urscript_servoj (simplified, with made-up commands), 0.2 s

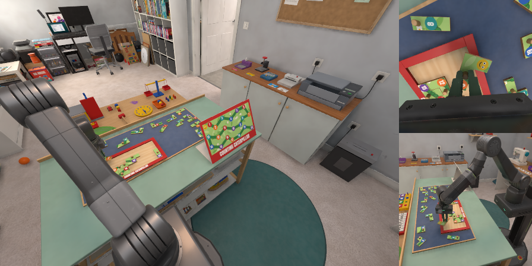R joints -12 60 69 0 51 -62, 657 57 842, 0 0 -100, 96 -28 0, 11. Torso joints 492. Base. Head -38 44. Camera -102 -50 1538, 57 -44 -69, -61 -79 0
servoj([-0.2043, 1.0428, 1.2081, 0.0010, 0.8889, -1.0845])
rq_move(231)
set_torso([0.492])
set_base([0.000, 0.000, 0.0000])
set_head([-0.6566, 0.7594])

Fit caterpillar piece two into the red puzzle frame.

servoj([-0.2116, 1.0271, 1.2591, 0.0008, 0.8549, -1.4515])
rq_move(255)
set_base([0.000, 0.000, 0.0001])
set_head([-0.6539, 0.7596])
